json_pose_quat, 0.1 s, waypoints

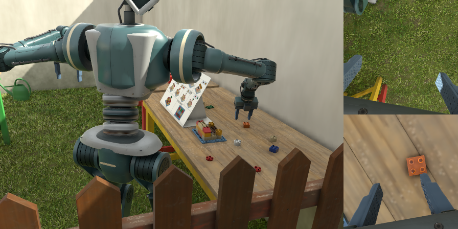R 581 -357 67, 30 11 -95, 36 -93 0, 56. L 199 431 283, 0 0 -100, -1 100 0, 110. Base. Camera -900 -515 653, 87 33 -37, 36 -93 2
{"right": {"position": [0.581, -0.357, 0.067], "rotation": [0.028, -0.970, -0.179, -0.162], "gripper": 0.056}, "left": {"position": [0.199, 0.431, 0.283], "rotation": [0.001, 0.004, -1.000, -0.001], "gripper": 0.110}, "base": [0.000, 0.000, 0.000]}

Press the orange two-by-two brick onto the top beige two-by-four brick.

{"right": {"position": [0.612, -0.372, 0.044], "rotation": [0.028, -0.969, -0.174, -0.172]}, "left": {"position": [0.199, 0.432, 0.283], "rotation": [0.000, 0.000, -1.000, 0.000]}, "base": [0.000, 0.000, 0.001]}
